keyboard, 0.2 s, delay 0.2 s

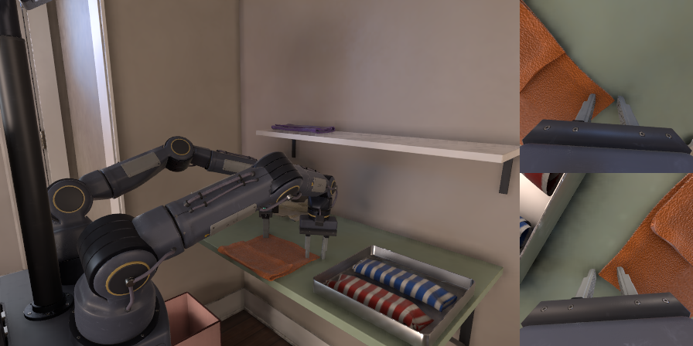R 171 475 951, -5 100 1, -100 -5 7, 38. L 21 475 1127, 0 100 -5, 7 5 100, 39. Base. Camera 489, 0 22 98, 100 1 0

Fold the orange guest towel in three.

R> a2 w1 x17 L> s3 x19
